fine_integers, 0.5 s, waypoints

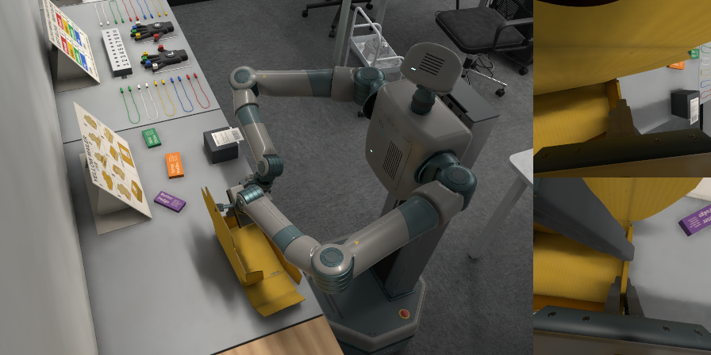R 562 -126 26, 38 3 -92, 7 -100 0, 9. L 610 -117 93, 9 -50 -86, 5 -86 51, 0. Base. Camera 916 844 1427, -27 -60 -75, -93 37 4
56249,-12631,2554,-30640,-1106,-6082,896,61017,-11746,9342,26075,1005,994,0,0,0,0

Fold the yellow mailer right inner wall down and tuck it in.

55991,-12573,2218,-30661,-1219,-5988,672,60902,-11761,6822,26360,1039,959,0,-2,-14,-9
